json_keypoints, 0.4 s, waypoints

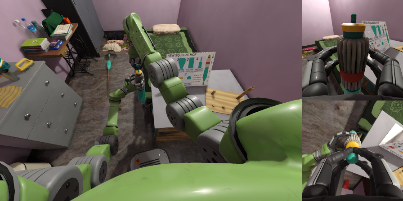R 676 -61 1110, 0 0 -100, 33 -95 0, 0, tips 19 -5 144, 18 6 143, -18 11 145, -18 -14 146. L 676 -56 983, 64 -76 -9, -77 -64 0, 65, tips 19 40 146, 18 -41 146, -18 -40 146, -18 41 146. Base. Camera 97 -16 1602, 50 -12 -86, -23 -97 0
{"right": {"points": [675.3, -60.6, 1230.0, 672.3, -51.1, 1110.0, 678.8, -70.0, 1110.0], "thumb": [19.3, -4.5, 143.5], "index": [18.4, 6.3, 143.3], "middle": [-18.4, 11.4, 145.3], "ring": [-18.4, -13.6, 145.8]}, "left": {"points": [599.3, 36.0, 994.0, 643.2, -82.9, 982.9, 708.4, -28.7, 983.3], "thumb": [18.9, 40.3, 146.1], "index": [18.4, -40.5, 146.4], "middle": [-18.4, -40.2, 146.3], "ring": [-18.4, 40.7, 146.1]}, "base": [0.0, 0.0, 0.000]}

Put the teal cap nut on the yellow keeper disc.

{"right": {"points": [680.5, -61.2, 1204.6, 677.3, -51.6, 1084.6, 683.9, -70.5, 1084.6], "thumb": [18.3, -2.3, 142.4], "index": [18.4, 2.1, 141.4], "middle": [-18.4, 1.0, 141.0], "ring": [-18.4, -2.2, 141.5]}, "left": {"points": [598.2, 37.2, 983.1, 647.9, -76.8, 970.5, 701.4, -32.0, 970.5], "thumb": [18.4, 0.1, 132.4], "index": [18.4, 15.5, 121.4], "middle": [-18.4, 15.6, 121.5], "ring": [-18.4, -15.8, 121.3]}}
